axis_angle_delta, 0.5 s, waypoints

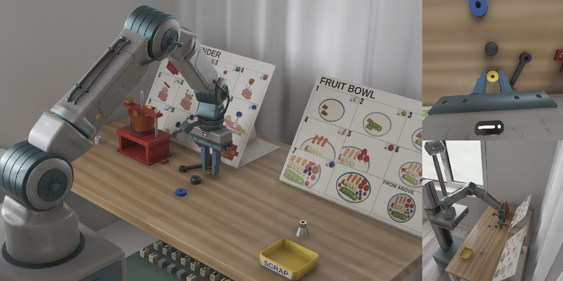R 636 92 24, 0 0 -100, -4 100 0, 25. Camera -546 -1069 858, 65 64 -41, 70 -71 1

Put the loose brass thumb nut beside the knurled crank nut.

position: 0.0 0.1 -0.8; rotation: 0.02 -0.15 -0.99 0.7; gripper: 1.7
